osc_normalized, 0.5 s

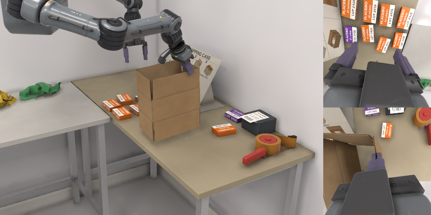R 627 54 321, 37 33 -87, 67 -74 0, 2. L 336 401 252, 10 -14 -99, -84 -54 0, 94. Base. Camera 697 -1785 972, -9 91 -41, 99 11 1

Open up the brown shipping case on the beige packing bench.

[-0.019, -0.068, -0.158, 0.007, 0.003, -0.149, 1.00, 0.000, 0.000, 0.000, 0.000, 0.000, 0.000, -1.00, 0.000, 0.000, 0.000]
